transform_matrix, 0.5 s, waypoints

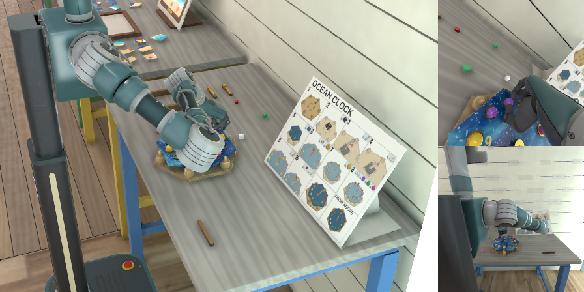R 409 -94 47, 0 -2 -100, 99 -15 0, 5, tips 18 32 106, 19 60 108, 7 45 63, -10 42 56, -22 42 51. Base. Camera -152 -1587 1049, 30 78 -55, 93 -36 0
matrix: 0.148 0.989 0.001 0.409 0.989 -0.148 -0.017 -0.094 -0.017 0.004 -1.000 0.047; gripper: 0.005; thumb: 0.018 0.032 0.106; index: 0.019 0.060 0.108; middle: 0.007 0.045 0.063; ring: -0.010 0.042 0.056; little: -0.022 0.042 0.051
base: 0.000 0.000 0.000

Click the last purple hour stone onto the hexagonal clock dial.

matrix: 0.149 0.989 0.000 0.408 0.989 -0.149 -0.018 -0.094 -0.018 0.003 -1.000 0.034; gripper: 0.000; thumb: 0.017 0.037 0.103; index: 0.020 0.051 0.103; middle: 0.007 0.044 0.063; ring: -0.011 0.042 0.056; little: -0.021 0.041 0.051
